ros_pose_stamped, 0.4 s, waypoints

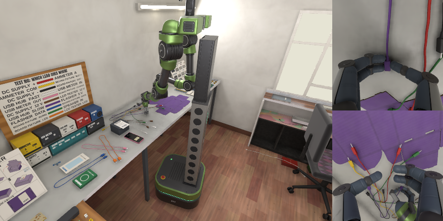R 409 -343 923, -2 4 -100, -87 49 4, 21, tips 0 -20 130, 12 19 130, -12 19 130. L 451 -145 800, -4 2 -100, 58 -81 -4, 9, tips 0 13 128, 12 -13 131, -12 -13 132. Base. Camera -265 1282 1757, 28 -82 -50, -94 -34 2
right_pose: {position: {x: 0.4088, y: -0.3428, z: 0.9235}, orientation: {x: -0.504, y: 0.863, z: 0.021, w: 0.000}}
right_gripper: {position: 0.0214}
right_thumb: {thumb_x: 0.0000, thumb_y: -0.0197, thumb_z: 0.1299}
right_index: {index_x: 0.0115, index_y: 0.0190, index_z: 0.1305}
right_middle: {middle_x: -0.0115, middle_y: 0.0186, middle_z: 0.1304}
left_pose: {position: {x: 0.4510, y: -0.1451, z: 0.7999}, orientation: {x: -0.952, y: -0.307, z: 0.014, w: 0.015}}
left_gripper: {position: 0.0088}
left_thumb: {thumb_x: 0.0000, thumb_y: 0.0131, thumb_z: 0.1282}
left_index: {index_x: 0.0115, index_y: -0.0129, index_z: 0.1313}
left_middle: {middle_x: -0.0115, middle_y: -0.0126, middle_z: 0.1316}
base: {forward: 0.0000, left: 0.0000, turn_left: 0.000}

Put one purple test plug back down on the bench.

right_pose: {position: {x: 0.4085, y: -0.3433, z: 0.9235}, orientation: {x: -0.504, y: 0.863, z: 0.021, w: 0.000}}
right_gripper: {position: 0.0212}
right_thumb: {thumb_x: 0.0000, thumb_y: -0.0195, thumb_z: 0.1299}
right_index: {index_x: 0.0115, index_y: 0.0194, index_z: 0.1304}
right_middle: {middle_x: -0.0115, middle_y: 0.0194, middle_z: 0.1303}
left_pose: {position: {x: 0.4504, y: -0.1444, z: 0.7985}, orientation: {x: -0.952, y: -0.306, z: 0.015, w: 0.015}}
left_gripper: {position: 0.0252}
left_thumb: {thumb_x: 0.0000, thumb_y: 0.0226, thumb_z: 0.1293}
left_index: {index_x: 0.0115, index_y: -0.0206, index_z: 0.1309}
left_middle: {middle_x: -0.0115, middle_y: -0.0202, middle_z: 0.1312}
base: {forward: 0.0001, left: 0.0000, turn_left: 0.000}
